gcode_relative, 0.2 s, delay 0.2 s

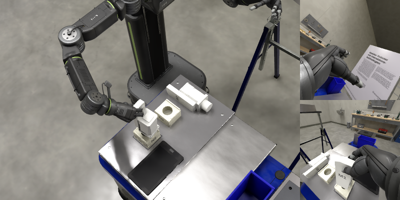R 397 -518 1009, -10 57 -81, 98 20 1, 18, tips 17 22 105, 19 52 105, 6 53 104, -8 36 47, -19 35 43. L 549 49 1192, -7 -99 10, -92 3 -38, 81, tips 13 10 103, 18 -89 104, 3 -89 105, -11 -90 102, -24 -88 86. Camera 1028 -901 2224, -43 31 -85, 71 69 -11

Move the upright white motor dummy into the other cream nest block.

T1 G91 G1 X1.5 Y0.3 Z0.7 A-0.9 B2.0 C-2.0 S2.7
T1 M100 (thumb) 1.6 0.4 -0.8
